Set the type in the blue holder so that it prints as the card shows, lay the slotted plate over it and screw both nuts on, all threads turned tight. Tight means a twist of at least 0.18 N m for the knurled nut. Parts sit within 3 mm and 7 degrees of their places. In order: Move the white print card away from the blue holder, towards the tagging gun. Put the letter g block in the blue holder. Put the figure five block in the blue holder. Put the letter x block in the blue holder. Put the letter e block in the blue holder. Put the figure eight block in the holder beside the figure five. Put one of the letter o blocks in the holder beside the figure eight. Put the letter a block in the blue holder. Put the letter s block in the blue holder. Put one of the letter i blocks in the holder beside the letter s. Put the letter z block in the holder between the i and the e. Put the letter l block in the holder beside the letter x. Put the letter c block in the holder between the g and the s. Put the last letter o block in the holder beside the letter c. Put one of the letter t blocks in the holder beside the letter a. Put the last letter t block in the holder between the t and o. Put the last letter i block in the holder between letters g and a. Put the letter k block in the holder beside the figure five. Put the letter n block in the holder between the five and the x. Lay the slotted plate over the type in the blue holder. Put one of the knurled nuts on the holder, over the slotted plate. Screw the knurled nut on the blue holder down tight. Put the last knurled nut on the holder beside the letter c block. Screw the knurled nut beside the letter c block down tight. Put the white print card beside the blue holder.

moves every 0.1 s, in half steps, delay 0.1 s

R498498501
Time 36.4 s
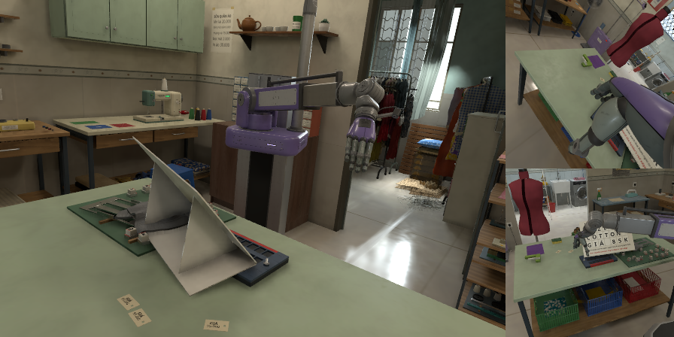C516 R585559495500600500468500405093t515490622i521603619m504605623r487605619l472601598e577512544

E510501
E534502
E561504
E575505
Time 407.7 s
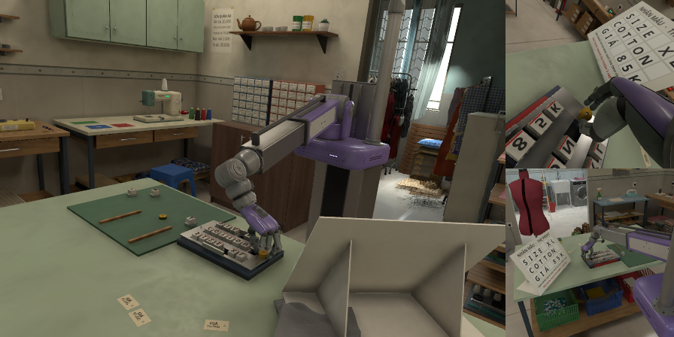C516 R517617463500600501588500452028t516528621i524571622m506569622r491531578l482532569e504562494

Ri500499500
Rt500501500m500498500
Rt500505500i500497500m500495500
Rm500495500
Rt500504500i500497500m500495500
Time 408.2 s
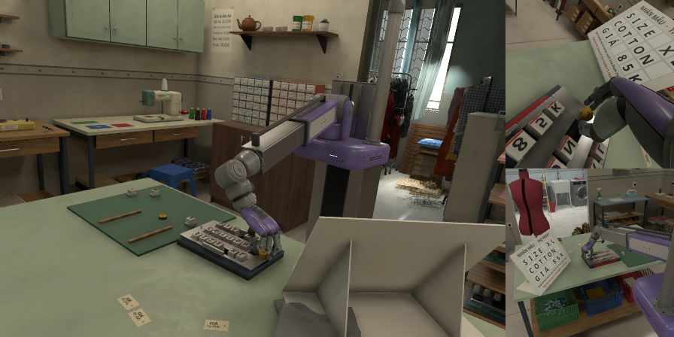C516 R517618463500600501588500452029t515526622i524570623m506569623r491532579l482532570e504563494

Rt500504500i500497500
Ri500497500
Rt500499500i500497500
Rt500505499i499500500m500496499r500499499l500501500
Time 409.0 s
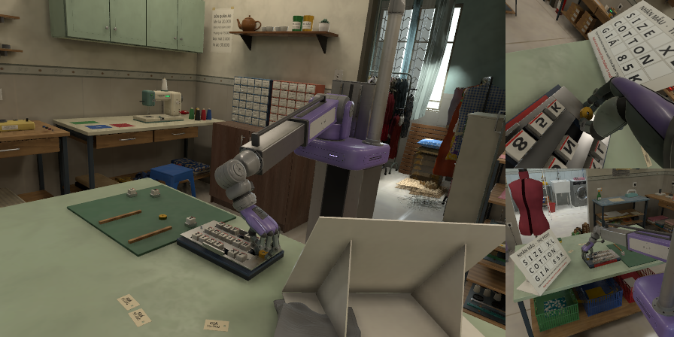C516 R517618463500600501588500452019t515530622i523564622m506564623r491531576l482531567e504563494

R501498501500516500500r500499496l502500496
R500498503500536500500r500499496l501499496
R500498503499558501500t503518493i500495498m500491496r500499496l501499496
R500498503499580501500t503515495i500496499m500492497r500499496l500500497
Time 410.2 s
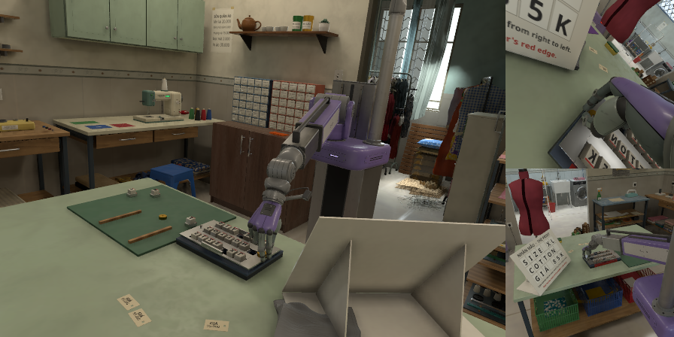C516 R520618462502600500454501411006t517544617i523558621m512572625r492529565l483531556e535562512

R483500512504604504500t500501500m494482494
R483500514504606504500t498484506i501505502m496493498r500503513l499501514
R483500517506608506500i501504502m496498499
R489502517506598503500i501504502
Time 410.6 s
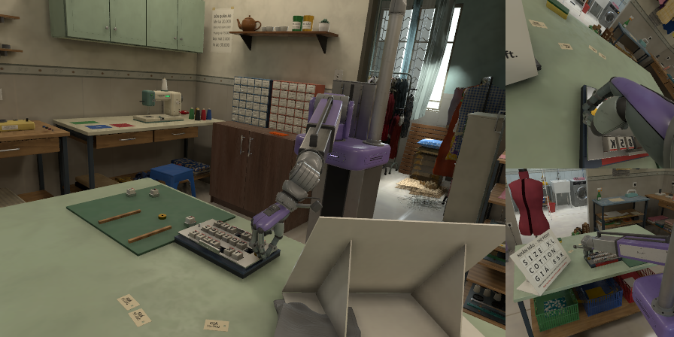C516 R518617461502600498407501463009t516540619i523561622m511567623r492530572l483531563e548561502

R497504511504560501500m495491498
R504504507504524501500m496488497
Ri499499500m496486497
Rm497484496
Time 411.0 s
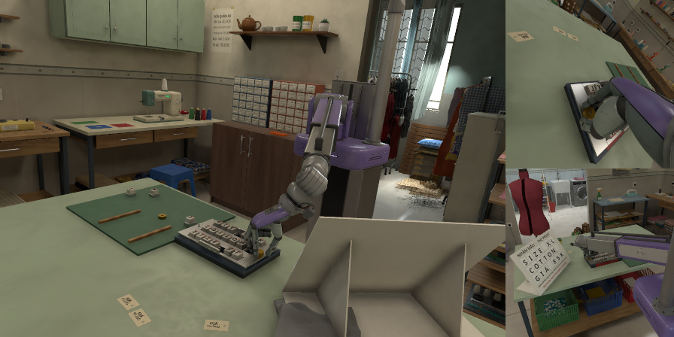C516 R516617463499600499400499498022t515531622i525565623m507573625r492532578l482532570e551562492

R501498501500500500500m497482495 B500500500
Rm499480494
Ri499498500m500480494
R504498504m501480493
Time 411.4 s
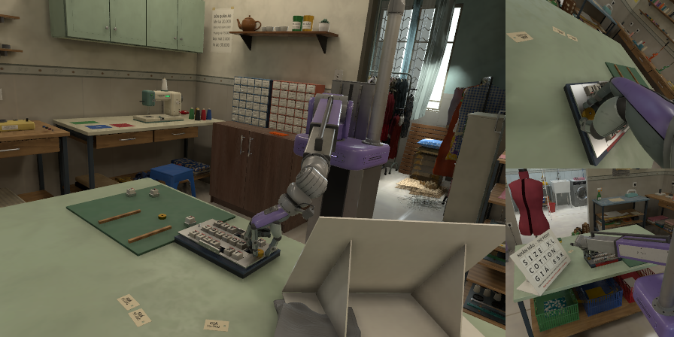C516 R516617463499600499400499498021t515531622i524564623m504570625r492532578l482532570e551562492

Rm501479493
R506498503m501479492
Rt500499500i500501499m501480492
R504498504t500495500i501508500m500484492
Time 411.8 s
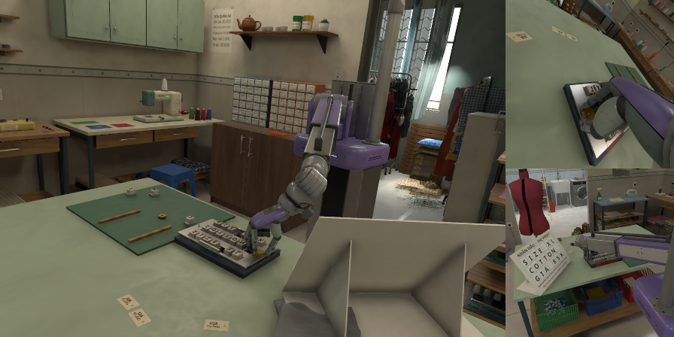C516 R516617463499600499400499498020t515531622i523564623m505569625r492532578l482532570e550562492

R502498507501500496500t500493500i501508499m500486492
R502498510501494496500t500495500i500507498
R500496511501486499500i500502499m501488493
R500496508501468499500
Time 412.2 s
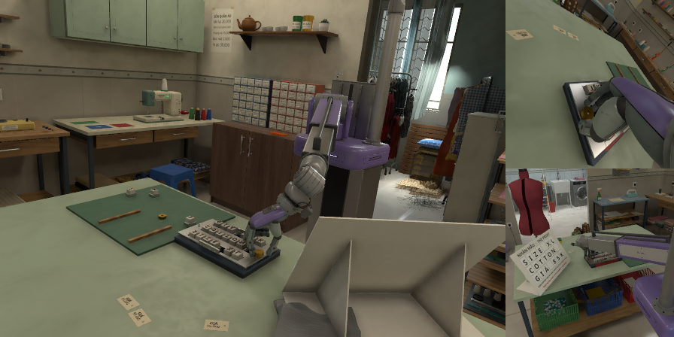C516 R515617464500600499400500495029t515525622i524572622m505566622r492532578l482532570e549562493

R501496504501446499500i500499501m501491495
R501496501500422500500m501493496
R503496500499408499500m501495497
R504496501499402499500m501496498
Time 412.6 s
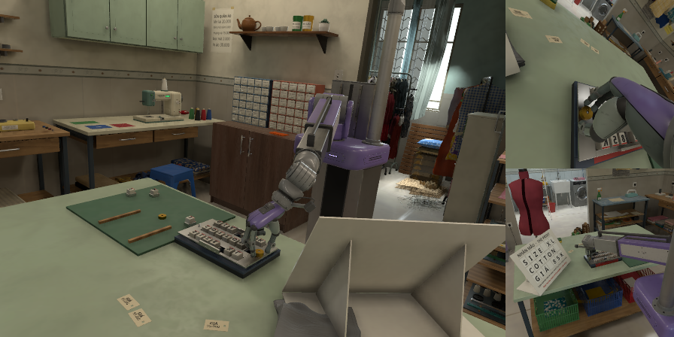C516 R515618465501600501411501454028t515525622i524571623m506565620r492532578l482532570e546562502

R503496503497400500500t500499500m500496499
R501496504497400500500m500496499
R500496503497402500500m500496499
R500496503497400500500m501497500
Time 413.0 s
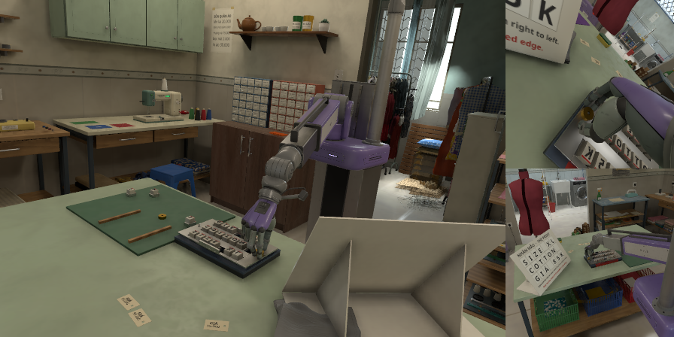C516 R515617465501600501461501408029t515524622i524571623m506567621r492532578l482532570e535561513

R500496503499400499500m501498500
R501496501499400499500m500499501
R501496501497400497500m500500501
R499496501497410497500
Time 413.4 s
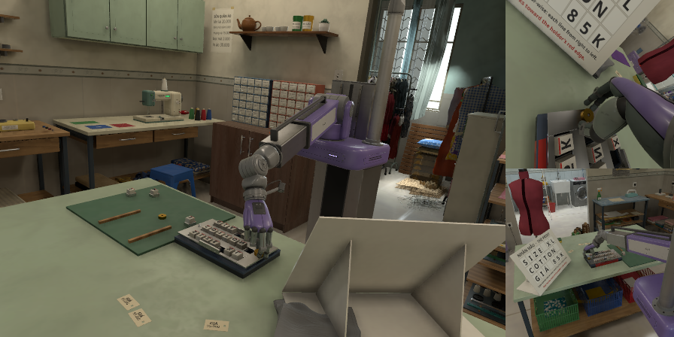C516 R516617465499600501530501405029t515524622i524571623m507566622r492532578l482532570e518561512

R497496503500424497500t500502500i500499500m500500501
R499498501500448497500t500505500i500495500m500497500
R499500501500470497500m500496500
R500500503500492500500t500502500i500495500m500496500
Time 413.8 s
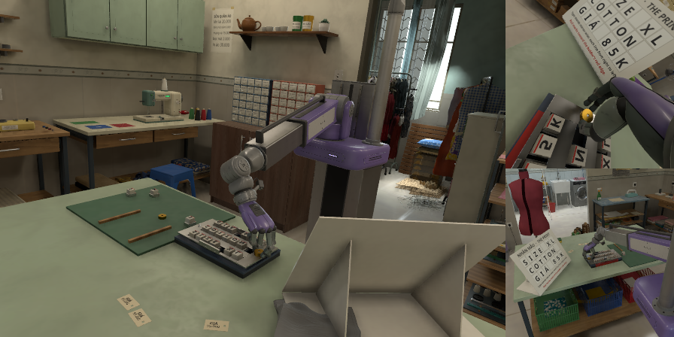C516 R515618465500600500570500428025t515527622i524568623m507565623r492532578l482532570e507562504

R500500503500508500500t500499500i500495500
R501498501500528500500t500502499i500498500m500499500
R499498501500548500500t501510497i499497499m499497498r500499498l501500499
R500498503500566500500t501515496i499496499m499494498r500499496l501499496
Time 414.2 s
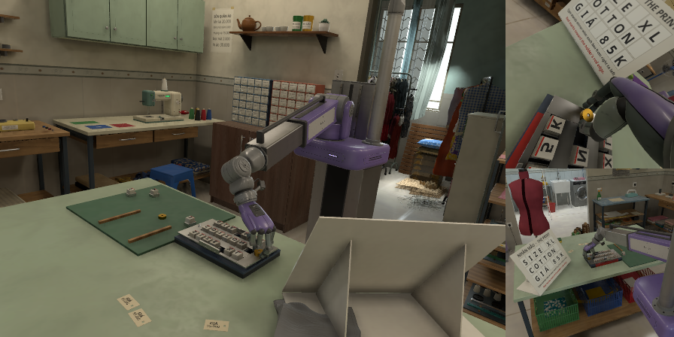C516 R515618464500600500561500421022t515527622i524563623m507563623r492532578l482532570e507562504

R501498504500576500500t502517495i499495498m499492497l502499496
R500498503500582500500t505518494i500496498m499489496r500499496l502499496
R499498501500584500500t509519494i500496499r500499496l501500496
R497500503500584503500m498486495r500499496l501499496
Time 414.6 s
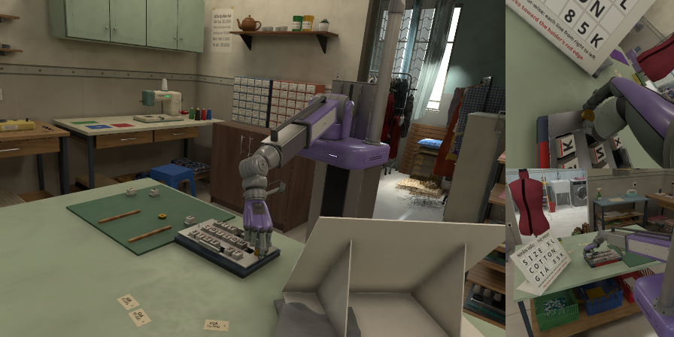C516 R516618464502600501512500401019t510530621i523559621m509569624r492530574l483531565e518562512

R492500503500584503500r500499496l501499496
R489500503501586504500t502512496r500499496l501500496
R487500504501588504500t501510497i500499500m495482494r500499496
R485500507503586503500r500499496
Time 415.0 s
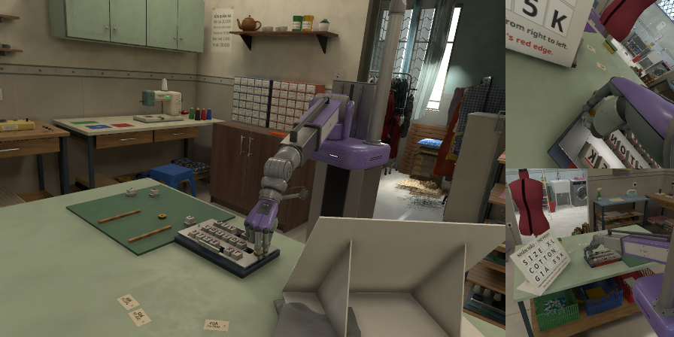C516 R518618463502600500455501411007t517542617i523556621m512571625r492529569l484530560e533562514

R483500512503588503500i499498500m493481494r500499496l500500498
R483500514504588504500t500502499i499497499r500500496
R483500517504562504500t500503499i499496499
Rt499488505i501505501m496499500r499502509l499501511
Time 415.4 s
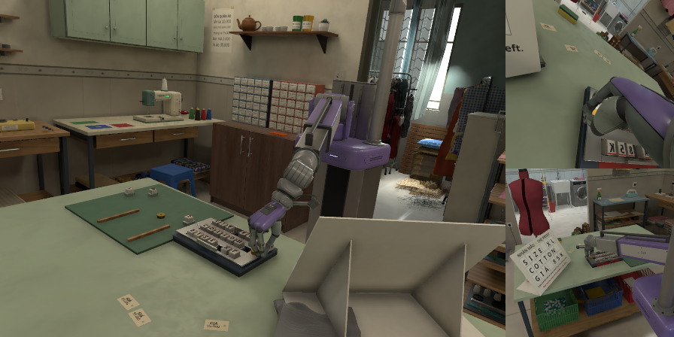C516 R517617463502600498414501450000t516546617i522556621m510562623r492528566l484530557e545561506

Rl499501511
Ri501505501m497494498
Rt499494502m496490498r500501503
Rt499498501m497488497r500501503l500501502
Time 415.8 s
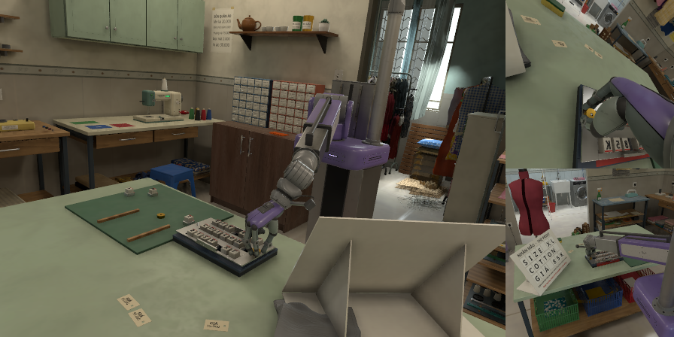C516 R515617464500600499411500455016t516535622i523561622m508570625r491530575l482531567e545561504

R500498503500500500500m497486496l500501502 B500500500
Rt500501500m498484495l500501502
Rm499483494l500501503
Rm500483494
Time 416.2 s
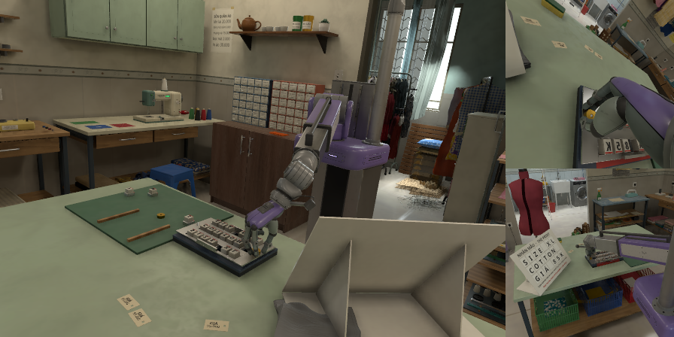C516 R514617464500600498411499454016t515533622i523561622m505568625r492531578l482532569e545561504

R503498506m500482493
Rt500497500i500503501m500484493
Rt500493500i500507501m500488493
Rt500490499i500510500m500492493
Rt500492500i500508500m499493494
Ri500506500m499493495
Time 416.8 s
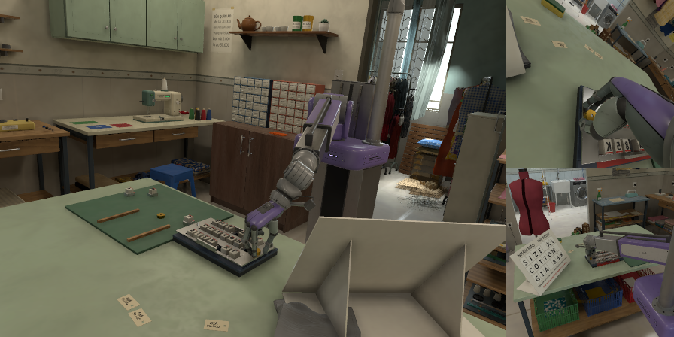C516 R515617464500600498411500455025t515528622i523568624m506568623r491531579l482532570e545561504

Ri500501499m499493495
Rm500493496
Rm500493497
hold
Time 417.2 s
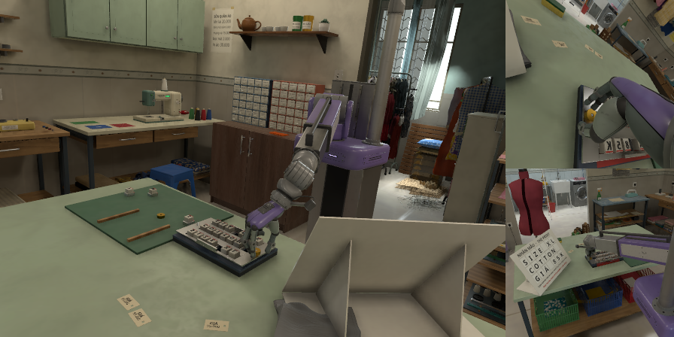C516 R515617464500600499411500455033t515523622i523572623m505570621r491531579l482532570e545561504

R501492504m500494499
R501486504t500499500i500502500m501495499
R501480504m501496500
R500472503500502500500i500501500m501500501
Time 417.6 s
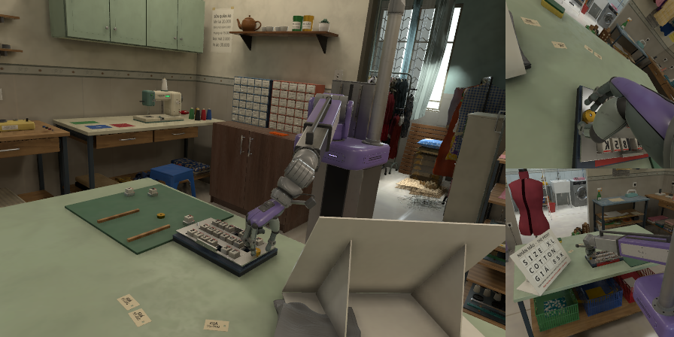C516 R515616464500600499411500455032t515523622i523572623m506566620r491531579l482532570e545560504

R499462501500510500500m500506502
R499458504500520500500m500507502
R499460507500536500500
R497466509503552500500
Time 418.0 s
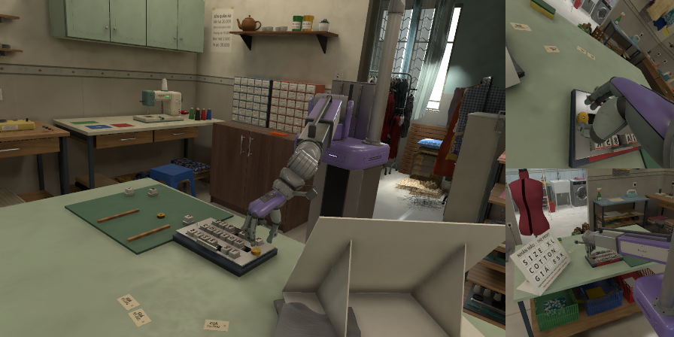C516 R515608464500600498407500464035t515522622i523573623m506571622r491531579l482532570e546555503

R496478510503562500500
R496488510503568500500
R497496511503572500500
R499504510503570500500
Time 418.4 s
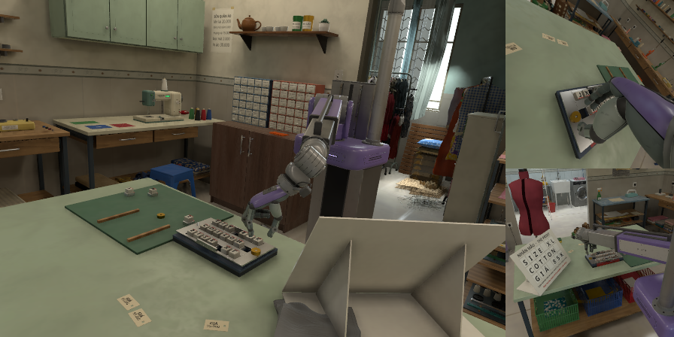C516 R514604466500600499400500509036t515522622i523573623m506573623r491531579l482532570e548551494

R497512509503564500500
R497520509503554500500
R497528509501540499500
R497530506501524499500
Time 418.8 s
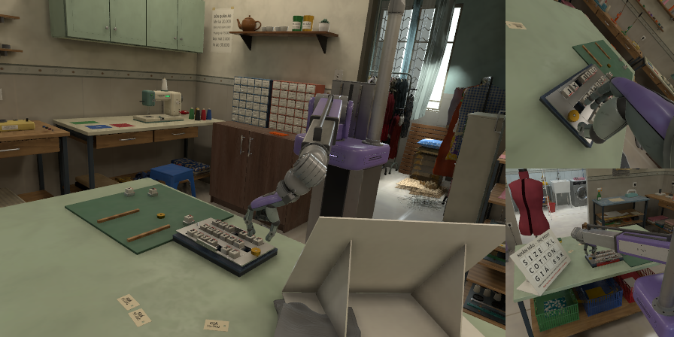C516 R514608468500600500413500549036t515522622i523573623m506573623r491531579l482532570e547553482

R499518504
R500506503500504500500
hold
hold
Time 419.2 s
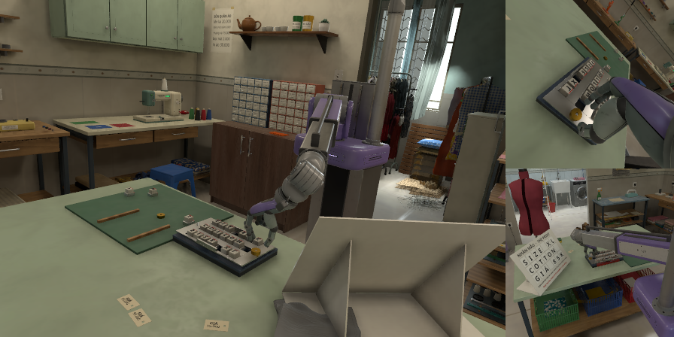C516 R514611468500600500417500556036t515522622i523573623m506573623r491531579l482532570e545557480

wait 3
R494506494
R493514487500498500500
R493518490
R499518499t500502500m500499500
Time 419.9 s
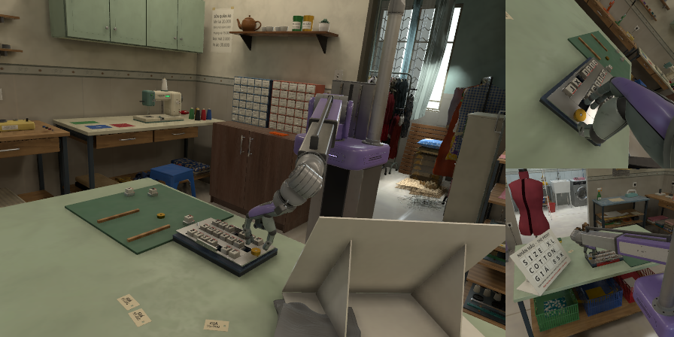C516 R513613466500600501417500555036t515522622i523573623m506573623r491531579l482532570e544558478

R500516503t500503499i500501500
R500514503t501510498i500497500m500496499r500499497l501500499
R500508503t500501500i500498500m500499500r500500499l500500501
R500504503t500504499m500498500l501500500
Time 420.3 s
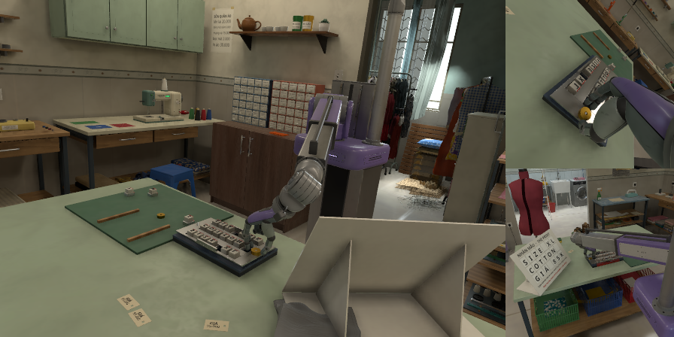C516 R513617466500600501417500555028t515528621i523572623m506570622r492531578l482532570e544562478

Rt500496501m500501501l500500501
Rt500501500i500498500m500498500
Rt500504501i500495500m500495500
Rt500509500i500492500m500491500
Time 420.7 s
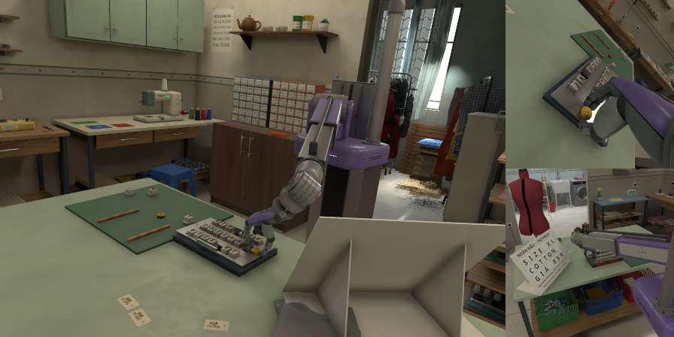C516 R513618466500600501417500555028t515527622i523570623m506569623r492531578l482532570e544562478

Rt500506500i500490499m500490500
Rt500502499i500498500m500499500
Rt501509496i499499499m500500498r500499498l501500499
R501500499t501511496i499499499m500500498r500499496l501500497
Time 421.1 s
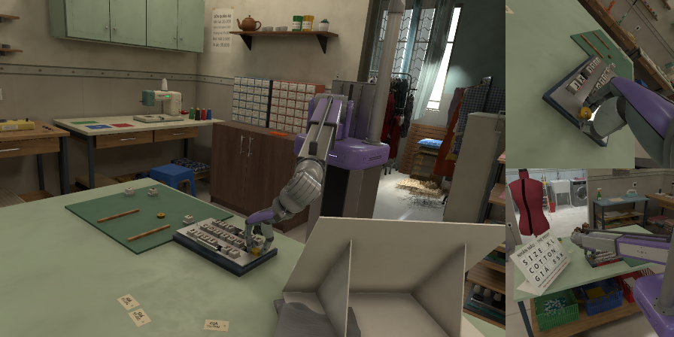C516 R513618466500600501417500555020t515530622i524565623m507564623r492531578l482532570e544562478

R503498497t501514496i499494499m500495498l501499496
R506498494i499492499m499493499r500499496l501499496
R510498490t502513496i499490498m499491498r500499496
R511498486i499488498m499489497r500499496l501500497
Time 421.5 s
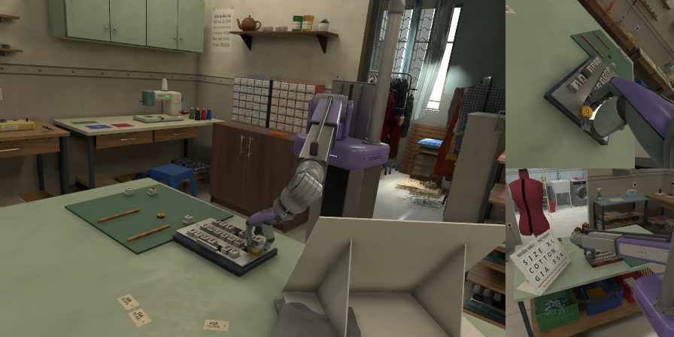C516 R513618465500600501417500555018t514534621i523567623m506566623r492530574l482531566e545563477

R515500481t503512496i499486497m500487495r500499496
R518500476i498484496m500485494l501500498
R521502473t503513495i498485497m500484495r500500497
R524502473t502511495i498484497m500480494r500500497l501500499
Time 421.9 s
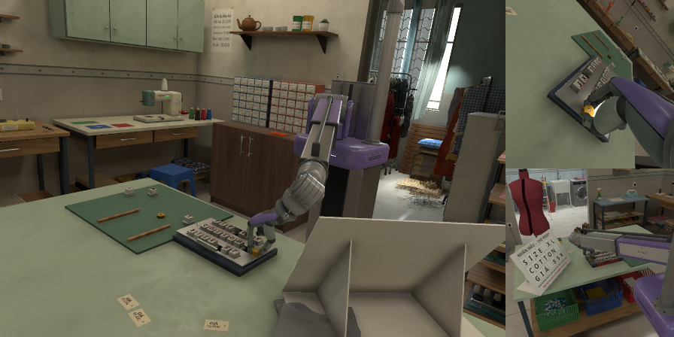C516 R514617463500600501417499556015t516542619i524570624m506575625r492529570l483531562e546563474

R526502473i498484497m500475493r500500497l501500499
R528502474t501504498m500470491r500500497l501500499
R525502477t501504498i499495498m499464491r500500497l501500499
R524502481i499494498m498460490r499500497
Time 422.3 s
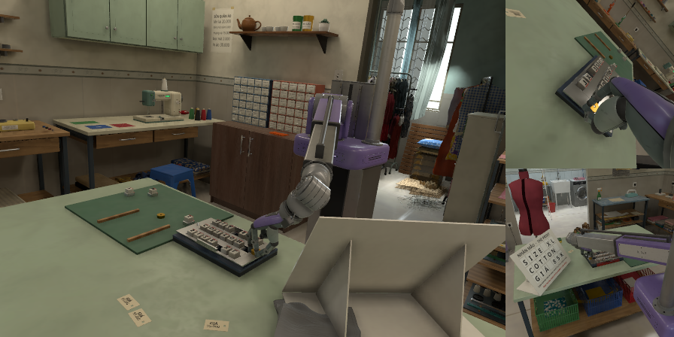C516 R517617459499600501417499555010t517550616i523558622m509591626r492529568l483531561e548563471

R524502487t501506497m496459490r499500497l501500499
R521504495t501506497i499494498m494462490
R506500500t502508496i499492498m498487495r500500497l500500499
Rt501502500i500496499m499498500r500500496l500500497
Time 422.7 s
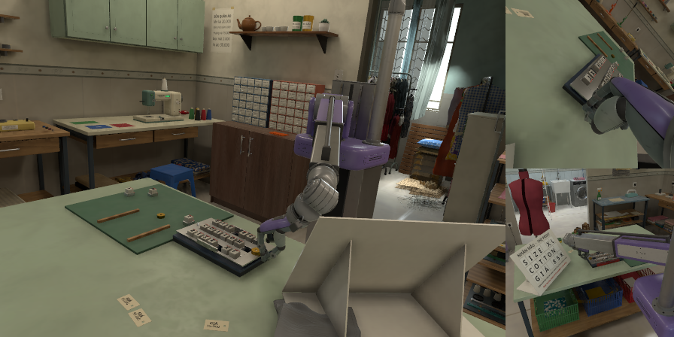C516 R521618456500600501416499555000t516550615i523558621m506555619r492529566l483531559e551563468

Rt499486506i501504501m501506504r499502512l499502512
Ri501501500m501504503
Ri501501500
Rt499496502m500500501
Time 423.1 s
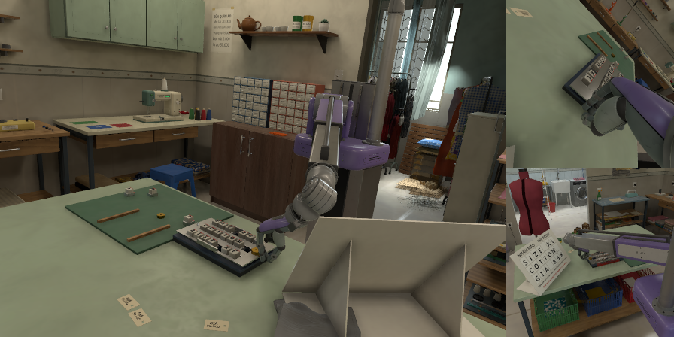C516 R520618456500600501417500555005t516539621i524559622m506558622r491530577l482532569e550563468

R500492503i500501501
R500484503t500497501i500503501m500503501
R500474503t500493500i500506501m500507500
R500466503t500490500i500508501m500510500
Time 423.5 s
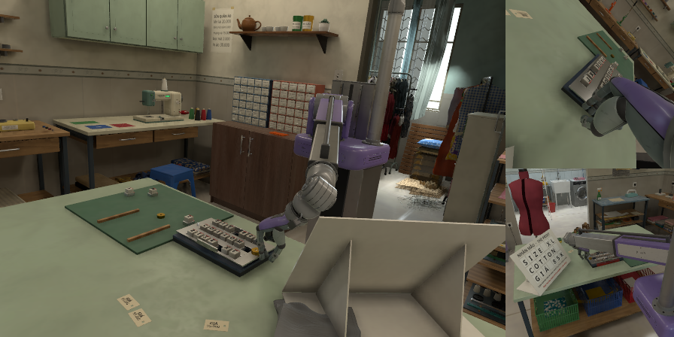C516 R520616456500600501417500555010t515535622i524561623m506560623r491531578l481532570e550562468

R499462504500494500500t500489500i500511501m500511500
R494460509500484500500t500491500i500510500m500508500
R490462516500470500500i500507500m500505500
R486466520500456500500
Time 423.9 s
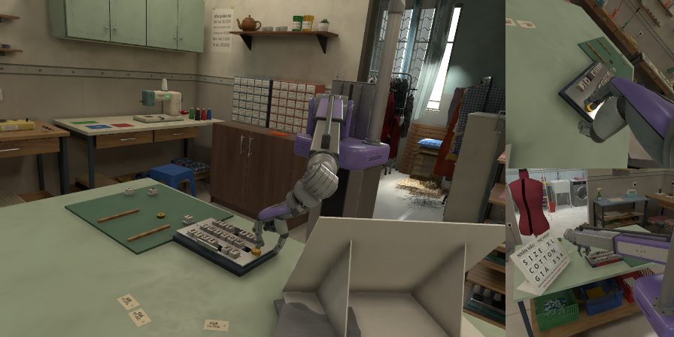C516 R519609457501600501413500549034t515524622i524573624m506572623r491531578l481532570e550556470

R482478524499444501500i500499499
R481488529499436501500
R479496530499434501500
R479502530497432500500
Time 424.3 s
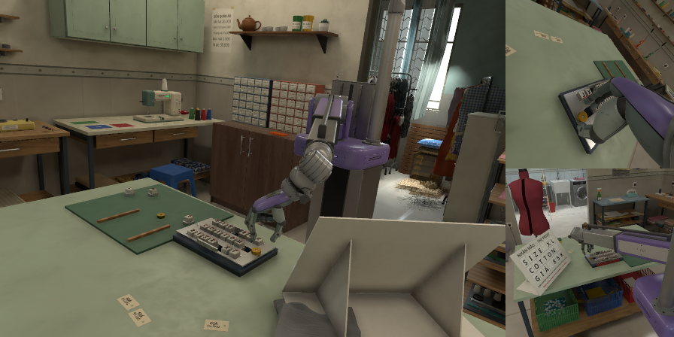C516 R516605462500600501400500510036t515522622i524573623m506573623r491531578l481532570e550551485

R481510529497438500500
R483518526499446501500
R488524519500462500500
R493528513499476499500
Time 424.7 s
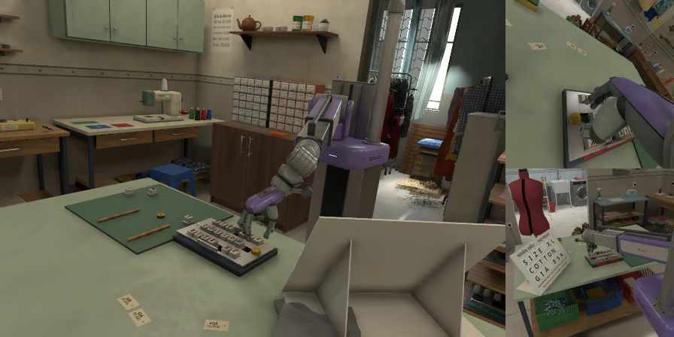C516 R512608467499600501405500468036t515522622i524573623m506573623r491531578l481532570e545553502

R496522507499488499500
hold
hold
hold
